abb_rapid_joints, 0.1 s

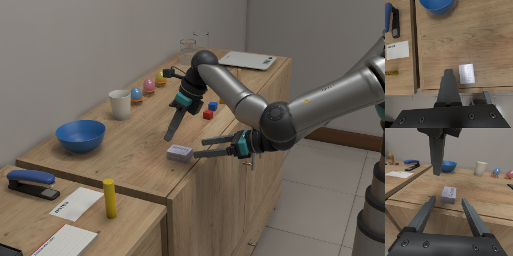R joints 35 -5 -75 75 -38 -67 -98, 503 152 44, 95 11 -29, 11 -99 0, 66. L joints 57 27 -46 77 -146 91 27, 579 203 90, 40 15 -91, -1 -99 -17, 0. Torso joints 241. Camera 23 1262 706, 37 -81 -44, -91 -41 -1
T_ROB_R: MoveAbsJ [35.4,-5.1,-75.5,75.5,-38.5,-67.5,-97.6], vmax, fine, tool0;
T_ROB_R: g_MoveTo 66.0;
T_ROB_L: MoveAbsJ [57.1,26.9,-45.6,77.2,-146.1,91.4,27.0], vmax, fine, tool0;
T_ROB_L: g_MoveTo 0.0;
Set_torso [241.1];

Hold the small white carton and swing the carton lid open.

T_ROB_R: MoveAbsJ [36.5,-6.8,-75.5,68.0,-39.4,-62.6,-93.9], vmax, fine, tool0;
T_ROB_L: MoveAbsJ [54.9,26.4,-46.6,75.7,-147.5,88.2,28.0], vmax, fine, tool0;
T_ROB_L: g_MoveTo 0.2;
